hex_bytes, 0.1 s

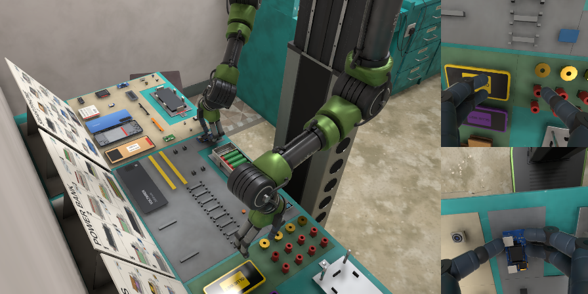R -26 862 1018, 0 100 0, 57 0 -82, 23, tips 0 -21 130, 12 19 131, -12 20 131. L 105 787 525, -11 99 -7, 82 13 55, 71, tips 0 45 145, 12 -44 147, -12 -44 147. Base. Camera 1670, 1 67 74, 100 -2 0

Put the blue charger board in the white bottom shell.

800800800800800800F0D8008008008008008008008008008008008008008008006F1800800800800800800800800800800800800
